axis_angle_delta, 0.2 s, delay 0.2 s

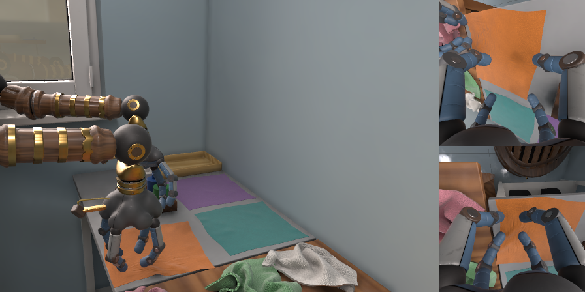R 303 -323 834, 3 13 -99, 86 50 9, 48, tips 0 -34 179, 33 0 178, 0 33 178, -33 0 179. L 440 -169 864, -14 -48 -87, -51 79 -35, 113, tips 0 66 179, 66 0 179, 0 -66 179, -66 0 179. Base. Camera -47 -1023 1341, 63 72 -30, 76 -65 3

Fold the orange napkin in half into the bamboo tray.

right position: 1.9 -0.5 0.8; rotation: 0.95 -0.23 -0.20 4.7; gripper: 6.2; thumb: 0.0 -0.8 0.0; index: 0.9 0.0 0.0; middle: 0.0 0.9 0.0; ring: -0.9 0.0 0.0
left position: 0.0 0.0 0.0; gripper: 11.3; thumb: 0.0 0.0 0.0; index: 0.0 0.0 0.0; middle: 0.0 -0.1 0.0; ring: 0.0 0.0 0.0
base: 0.0 0.0 0.0
